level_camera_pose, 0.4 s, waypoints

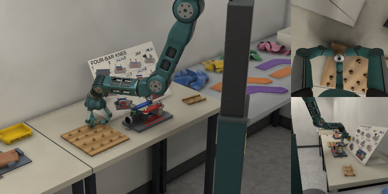R -236 1042 1927, 0 100 0, 52 0 -85, 36, tips 0 -26 137, 23 13 136, -23 13 136. Base. Camera 1052, 0 42 91, 100 1 0
R441761732500600500552500415036t500500500i500500500m500500500 B500500500

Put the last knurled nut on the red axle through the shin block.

R441761732500600500552500415026t500506500i496497500m504498500
